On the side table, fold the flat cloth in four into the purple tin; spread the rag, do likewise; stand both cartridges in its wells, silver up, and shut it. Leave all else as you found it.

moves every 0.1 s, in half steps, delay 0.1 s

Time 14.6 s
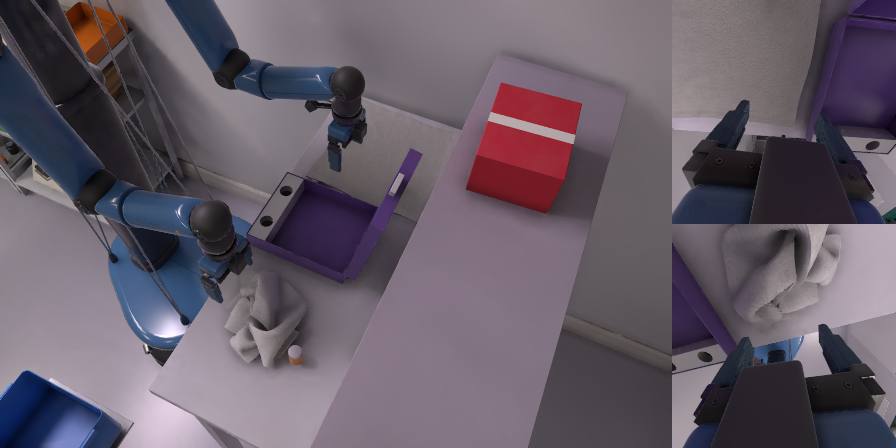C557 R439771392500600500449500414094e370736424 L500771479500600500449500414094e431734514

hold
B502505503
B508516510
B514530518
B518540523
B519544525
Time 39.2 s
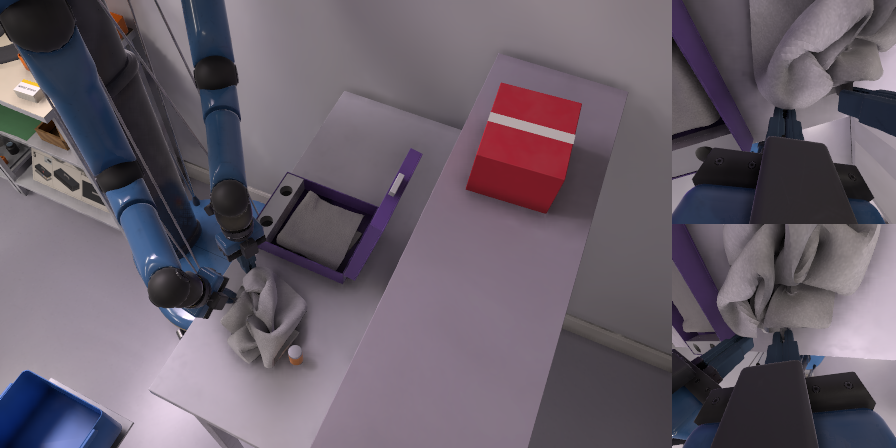C557 R436785389531589534456545422004e378740438 L445786408504599485421494439004e426722495

R507438471483490477500 L523430506484510500500
R507428462481492476500 L528422506484510500500
R506416452481496476500 L532414508484506500500
R505410445482502478500 L532410510486504499500
R504408444483506480500 L532410510486502499500
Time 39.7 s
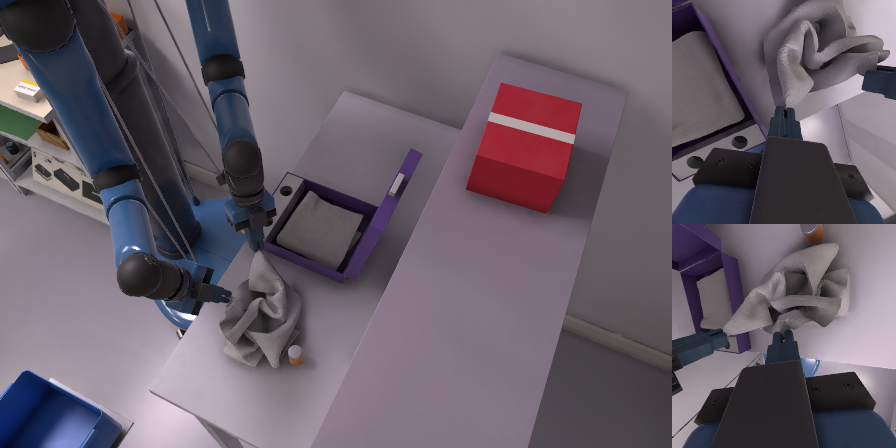C557 R438765379548585522471539413004e377739436 L452765410503595469416486447003e428727503

R501406443483506480500 L533408507486500499500
R500406445484506479500 L532406508486500499500
R501404447484506479500 L530402509486500499500
R501400450483506480500 L525400509484500500500
R499398455483506480500 L524398510484500500500
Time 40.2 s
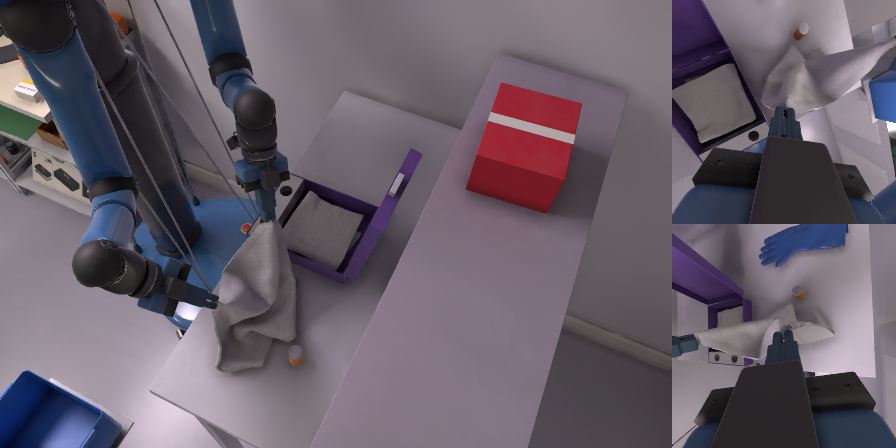C557 R438739364564576506473531409004e379737426 L460739413504590456416480450003e432727503

R497398461485506481500 L519396510483500498500
R495398464485508481500 L516394509481502499500
R494400467485506481500 L515394510481502499500
R495404469485506481500 L515398510481500499500
R498422474487506484500 L513418507486500499500
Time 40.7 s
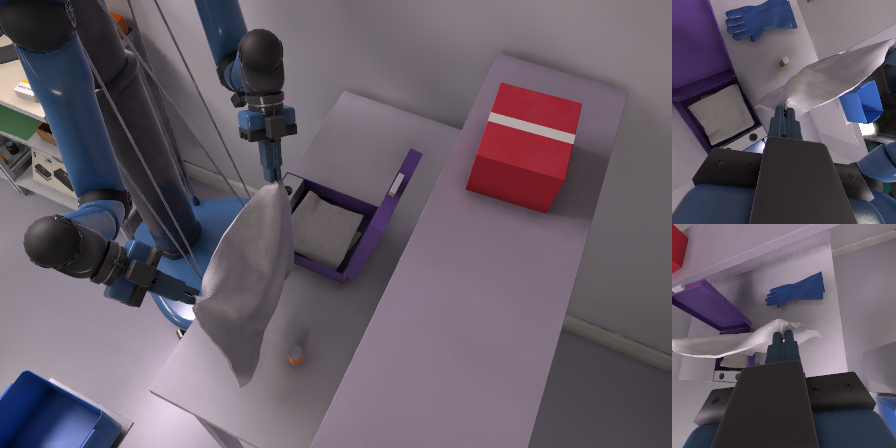C557 R437711353577563492472522407004e379732413 L465710416506581441415473454003e438722499

R498442483490504490500 L510440506488500499500
R500468491 L505466504
hold
hold
R497500499
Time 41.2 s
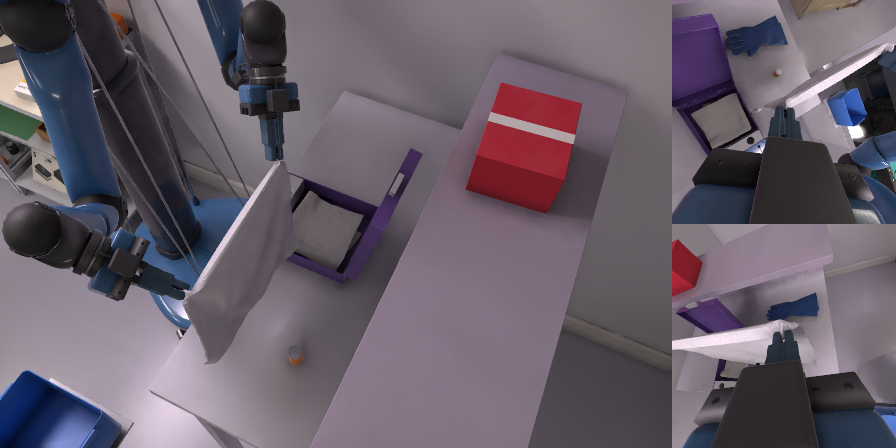C557 R437701350581558487471519406004e379729407 L467700417506577436415470456003e442719496

hold
hold
hold
hold
hold
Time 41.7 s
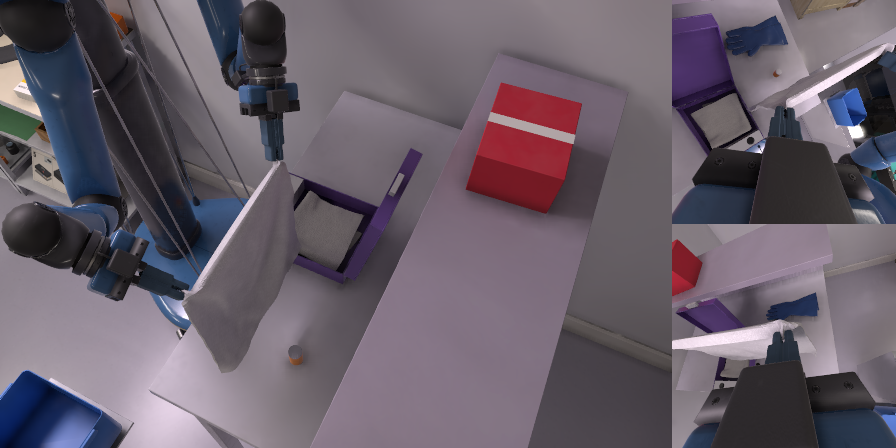C557 R436701350581558487471519406004e379729407 L467700417506577436415470456003e442719496

R500498500499500498500
hold
hold
hold
hold
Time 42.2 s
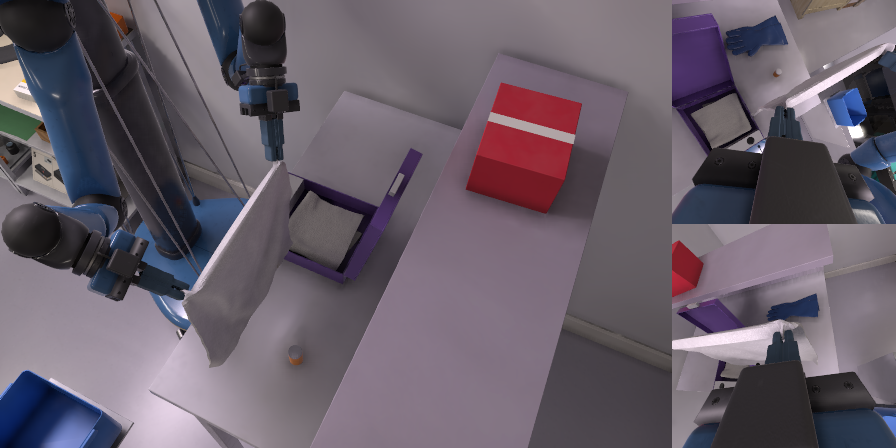C557 R436701350581557487471519406004e379729407 L467700417506577436415470456003e442719496

hold
hold
hold
hold
hold
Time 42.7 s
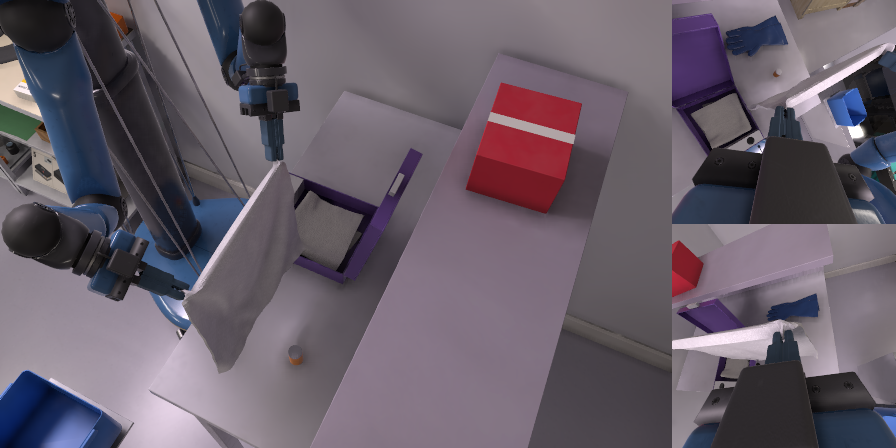C557 R437701350581557487471519406004e379729407 L467700417506577436415470456003e442719496

hold
hold
hold
hold
hold
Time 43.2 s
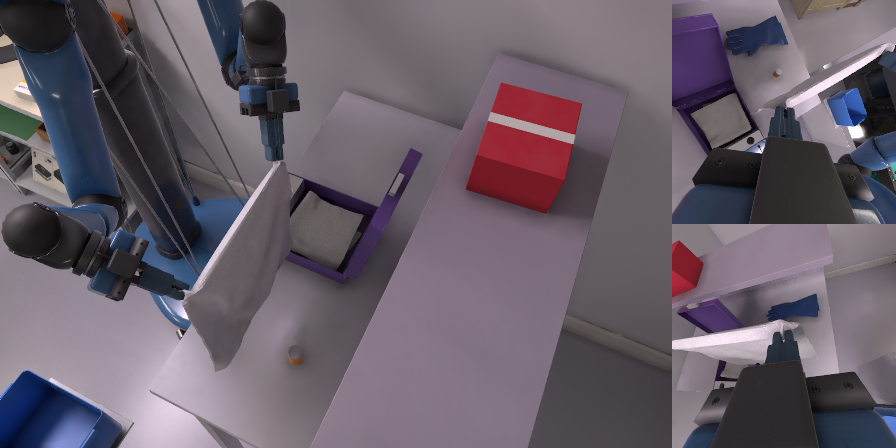C557 R437701350581557487471519406004e379729407 L467700417506577436415470456003e442719496

hold
hold
hold
hold
hold
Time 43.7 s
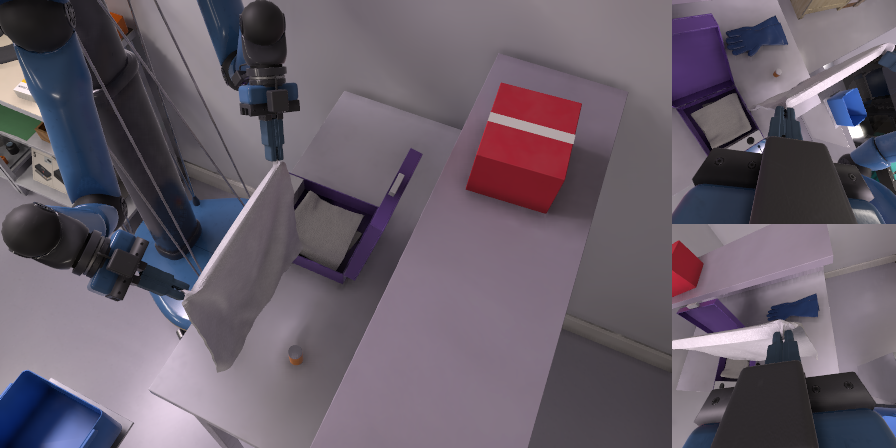C557 R437701350581557487471519406004e379729407 L467700417506577436415470456003e442719496

hold
hold
hold
hold
hold
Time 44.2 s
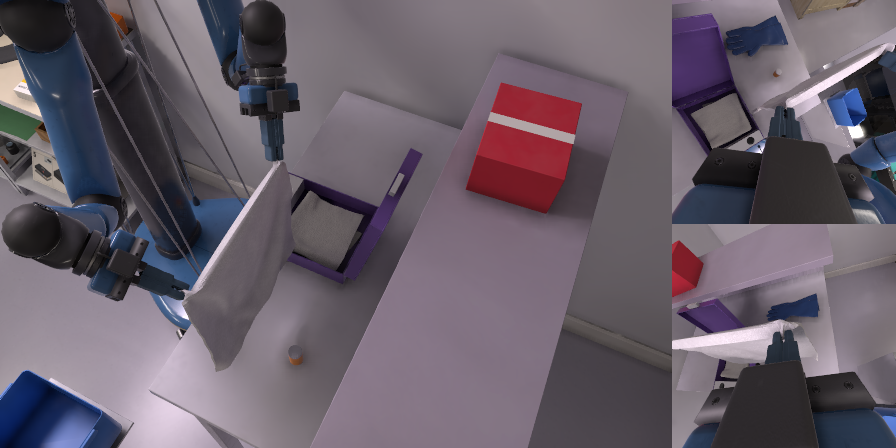C557 R437701350581557487471519406004e379729407 L467700417506577436415470456003e442719496

hold
hold
hold
hold
hold
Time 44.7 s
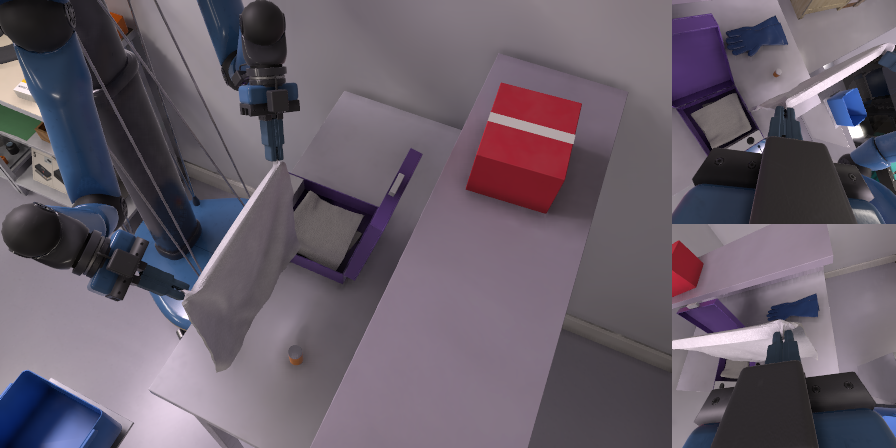C557 R437701350581557487471519406004e379729407 L467700417506577436415470456003e442719496

hold
hold
hold
hold
hold
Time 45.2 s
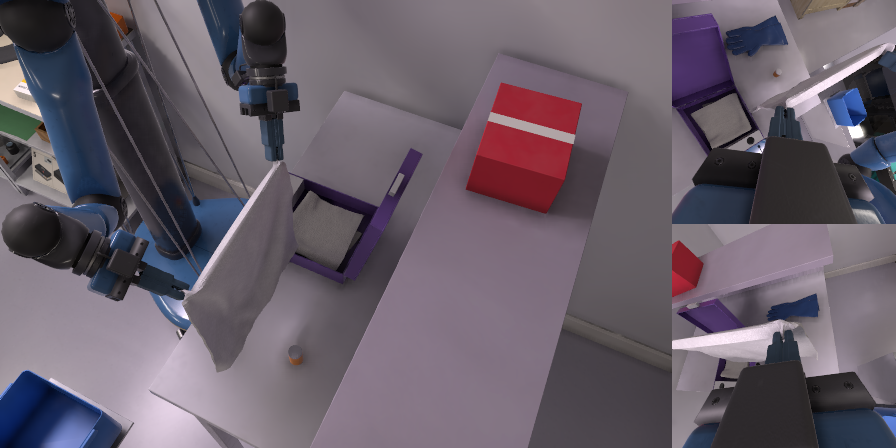C557 R437701350581557487471519406004e379729407 L467700417506577436415470456003e442719496

hold
hold
hold
hold
hold
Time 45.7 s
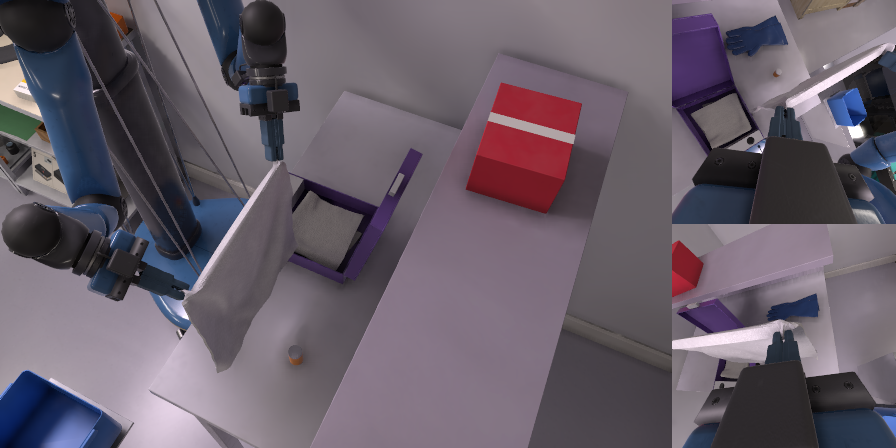C557 R437701350581557487471519406004e379729407 L467700417506577436415470456003e442719496

hold
hold
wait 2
R517500523 L517498523499498494500
R535500549499502503500 L537498548499496489500
R552498572500502504500 L554498571498494483500
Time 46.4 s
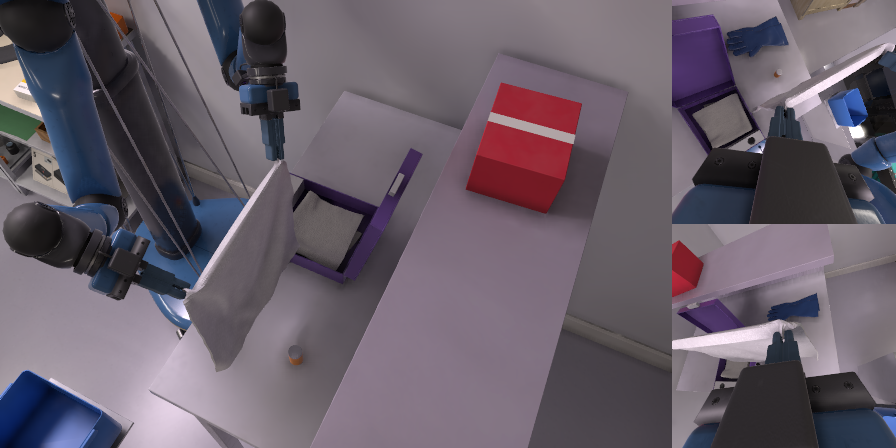C557 R438701352581557487471519406004e379730408 L468700418508577436415472456003e442720497

R564496586500500504500 L564498586499492480500
R568496593501500506500 L567500591499492478500
R567496591501500506500 L566498590499492478500
R566498590 L565498588499490478500
R565500588500500504500 L564498586501490477500
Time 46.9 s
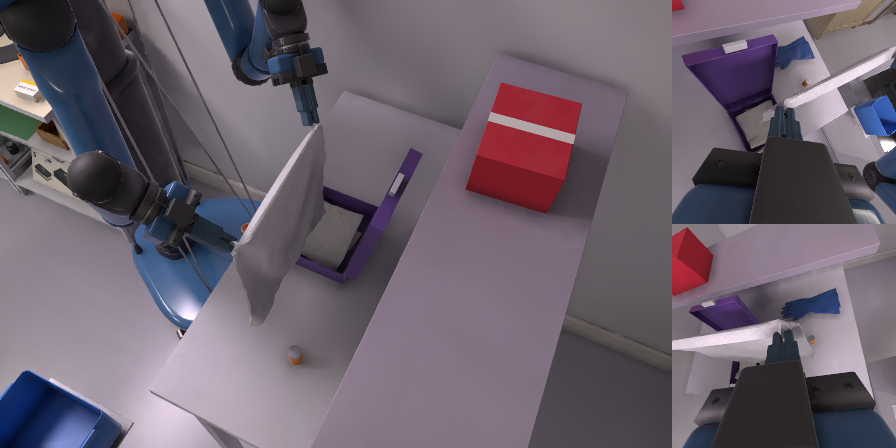C557 R454700374578561486470518406004e388733418 L485699440525572436414486451003e446726510

R563498589500500504500 L564498586502492478500
R565498592500500504500 L566500590504492482500
R564500595502500504500 L565500592505492484500
R564500595502500504500 L562500592508492485500
R563500593500500504500 L562500592511492487500
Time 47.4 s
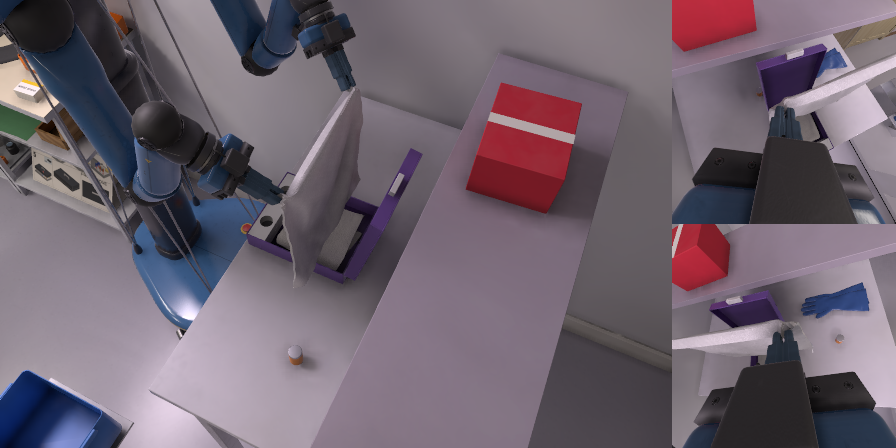C557 R472700398576564487469518407004e398733429 L502699464543567440417503445003e449731523

R561500594 L562502592512490489500
R561500594499498503500 L562502592513492491500
R561500594500498504500 L560502592516492492500
R560500595502500504500 L560500592516492492500
R560500595502500504500 L560500592516492492500
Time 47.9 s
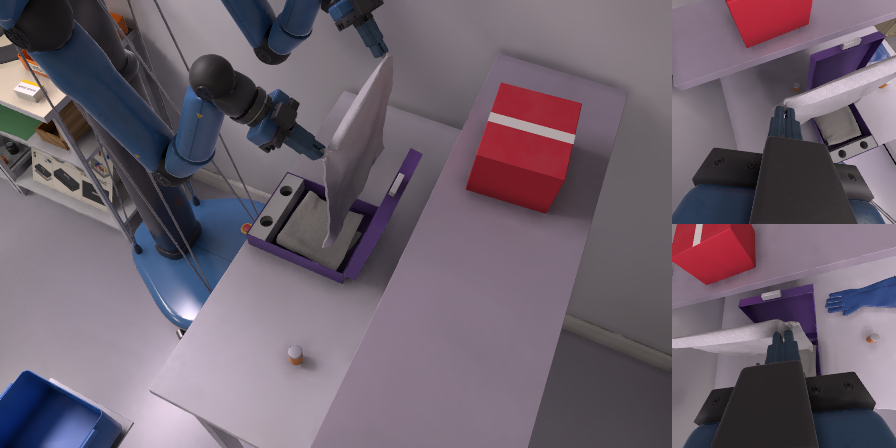C557 R489701424573567488469517406004e409731441 L519700490553569451422518440003e455730533

R561502594 L560500592516492492500
R560502592499500503500 L560500592516492492500
R561502585500500504500 L563502584514492492500
R566504574 L566504574514492492500
R570510556500500504500 L569510554515492494500
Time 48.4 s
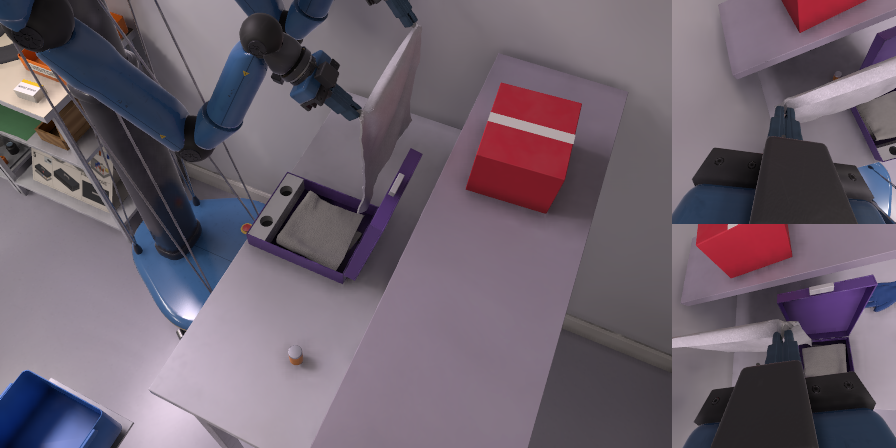C557 R506701449571570488468516407004e419726454 L536700515561571464427531439003e462728542

R572514537500500504500 L572512534516492496500
R573516518502500504500 L571516514514494497500
R571516501502500504500 L569516502512494498500
R567516489502500504500 L563516491513496500500
R563518487500500504500 L562516485512496501500
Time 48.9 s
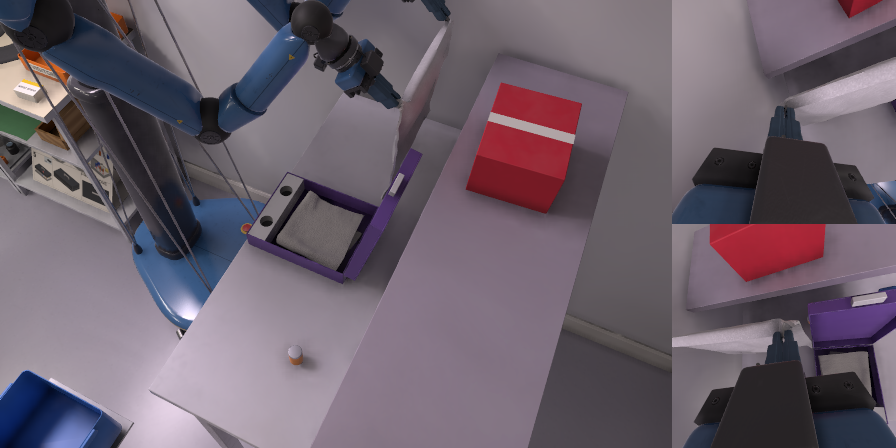C557 R525705457568573488467516407004e429719458 L556704523564573477432541440003e469723543

R562518485500500504500 L561518483511496499500
R560520484500500504500 L559520482509496500500
R553526485501500506500 L553526485511496503500
R540536490503500510500 L540534490510496506500
R504546503503500514500 L502546504508498511500
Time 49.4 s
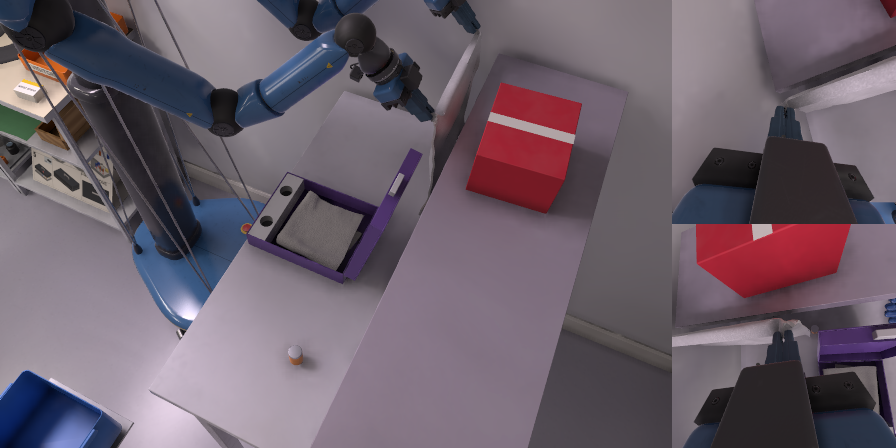C557 R542711454564576489467515407004e438710456 L573710520563577487432545442003e476717538

R466554516502500517500 L464554517507498517500
R438554528503500519500 L438554528503498519500
R424552536501500520500 L423552534503500519500
R418556537503500519500 L418556537502500517500
R419562536502500517500 L416562538504500516500
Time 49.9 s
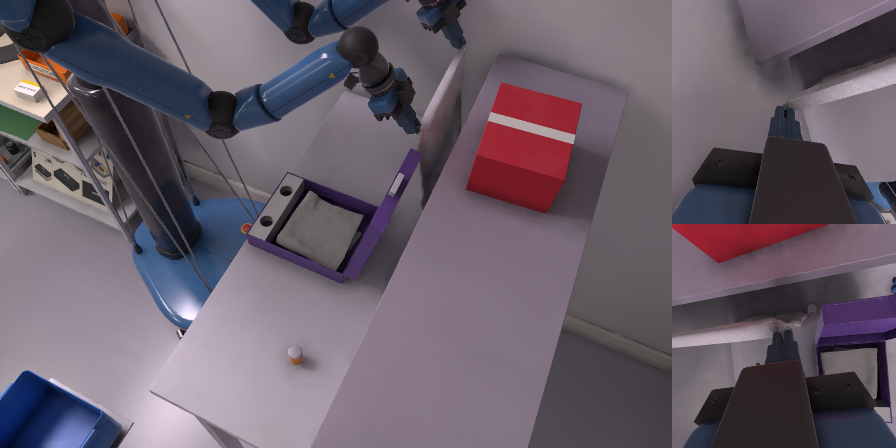C557 R533725459551586492465512407004e434715458 L564725525551586492427538443003e470722540

R419568536501500515500 L418568537506500515500
R421572535502500512500 L421574535507500512500
R423576534502500512500 L421576535508498511500
R426576535501500511500 L424576536510498510500
R427578534501500511500 L427578534510498510500
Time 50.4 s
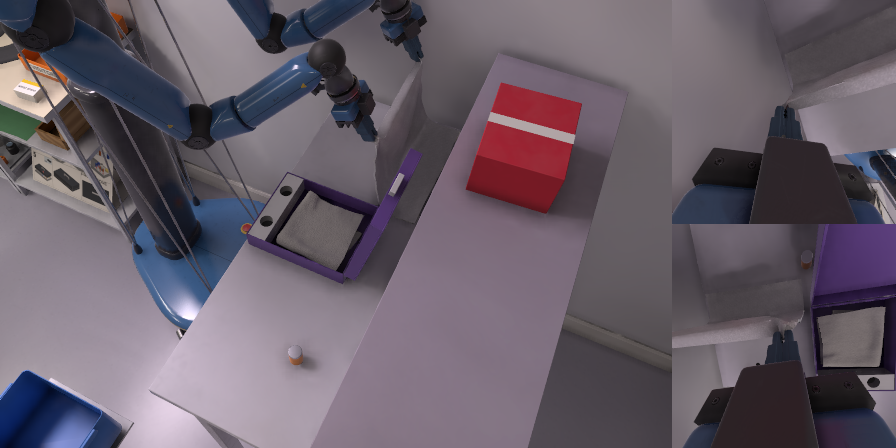C557 R512744469540592494463509407004e418727460 L542744535540591497423532445003e451734545

R433578531501500511500 L431580532507498510500
R436576529501500511500 L435578530505498509500
R438576528502500508500 L436578529503500510500
R442576526502502508500 L440576527501500511500
R443576526503500510500 L442576526500500509500
